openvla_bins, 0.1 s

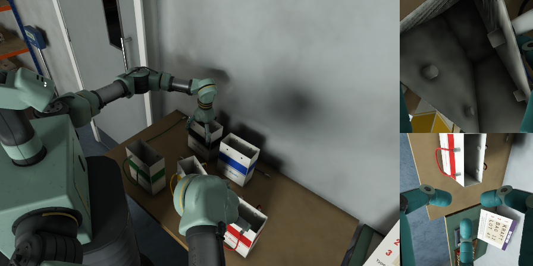R 70 201 647, 28 37 88, 88 -46 -9, 40, tips 0 -28 133, 24 14 133, -24 14 133. L 14 -5 1192, -6 73 68, 72 -44 53, 130, tips 0 73 147, 63 -37 147, -63 -36 147. Base. Camera 1801, 6 -73 -68

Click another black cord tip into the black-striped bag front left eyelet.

128 128 128 128 128 128 72 128 128 128 128 128 128 128 128 128 128 124 124 128 128 128 233 128 128 128 128 128 128 128 128 128 128 128 128
